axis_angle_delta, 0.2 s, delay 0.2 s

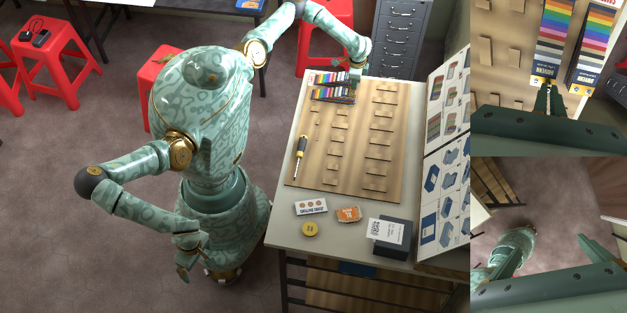R 317 -474 228, 0 0 -100, 0 -100 0, 110. L 398 512 86, 0 0 -100, -28 96 0, 7. Base. Camera 871 -901 1701, -36 45 -82, 85 51 -9

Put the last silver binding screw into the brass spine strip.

right position: 0.0 0.0 0.0
left position: -0.6 -0.2 -0.5; rotation: 0.04 0.64 0.77 0.4; gripper: 0.0
base: 0.0 0.0 0.0
